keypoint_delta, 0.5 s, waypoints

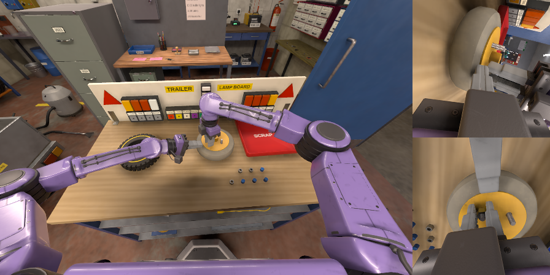R 15 491 414, 0 100 0, -46 0 89, 18. L -33 502 410, 85 36 39, 33 -93 15, 0. Base. Head -1 48. Camera 569, 0 74 67, 100 0 0

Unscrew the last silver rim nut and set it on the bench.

R508501497501500538497500462 L500505501500502500499502499 B500500500
